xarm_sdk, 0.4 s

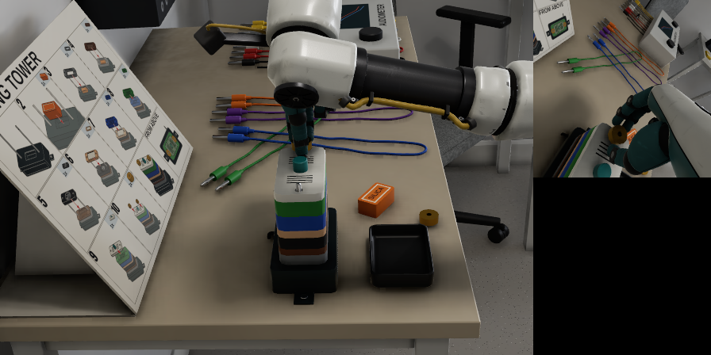R 566 -338 1000, 0 0 -100, -7 -100 0, 24, tips 15 27 124, 24 66 126, 6 66 126, -10 40 65, -22 39 59. Base. Camera 599 524 1441, 1 -87 -50, -100 3 -8
arm.set_servo_cartesian([565.9, -337.8, 1000.0, -179.7, 0.1, -3.9])
arm.set_gripper_position(213)
arm.move_thumb(14.6, 26.9, 124.3)
arm.move_index(24.3, 66.0, 125.7)
arm.move_middle(5.9, 66.1, 125.8)
arm.move_ring(-9.9, 39.8, 65.4)
arm.move_little(-21.7, 39.0, 59.1)
base.move(0.0, 0.0, 0.0)

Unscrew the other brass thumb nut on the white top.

arm.set_servo_cartesian([566.3, -338.2, 1000.3, -179.9, 0.0, -10.1])
arm.set_gripper_position(56)
arm.move_thumb(15.6, 32.8, 122.9)
arm.move_index(23.1, 59.7, 124.4)
arm.move_middle(5.9, 60.9, 124.1)
arm.move_ring(-10.0, 39.8, 65.3)
arm.move_little(-21.5, 39.0, 59.1)
base.move(0.0, 0.1, 0.0)
